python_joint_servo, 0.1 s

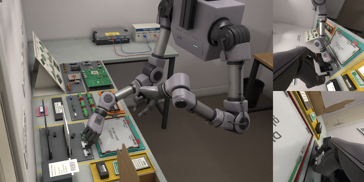R joints 12 -6 65 -140 36 76, 576 -45 23, 56 -12 -82, 36 92 12, 11, tips 15 29 125, 22 65 126, 5 43 74, -11 41 66, -27 38 60. L joints -1 22 128 -126 77 97, 419 136 265, 67 0 -74, 0 100 0, 21, tips 15 -22 124, 23 -71 126, 5 -44 74, -11 -40 66, -27 -37 59. Torso joints 546. Base. Camera 974 1028 978, -45 -74 -51, -87 49 5
right.servo_j([0.201, -0.111, 1.133, -2.443, 0.633, 1.322])
right.gripper.move(0.011)
right.move_thumb(0.015, 0.029, 0.125)
right.move_index(0.022, 0.065, 0.126)
right.move_middle(0.005, 0.043, 0.074)
right.move_ring(-0.011, 0.041, 0.066)
right.move_little(-0.027, 0.038, 0.060)
left.servo_j([-0.010, 0.389, 2.234, -2.208, 1.338, 1.691])
left.gripper.move(0.021)
left.move_thumb(0.015, -0.022, 0.124)
left.move_index(0.023, -0.071, 0.126)
left.move_middle(0.005, -0.044, 0.074)
left.move_ring(-0.011, -0.040, 0.066)
left.move_little(-0.027, -0.037, 0.059)
torso.move(0.546)
base.move(0.000, 0.000, 0.000)

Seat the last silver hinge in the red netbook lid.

right.gripper.move(0.008)
right.move_thumb(0.015, 0.030, 0.124)
right.move_index(0.022, 0.063, 0.125)
right.move_middle(0.005, 0.043, 0.075)
left.move_index(0.023, -0.071, 0.125)
left.move_little(-0.027, -0.037, 0.060)
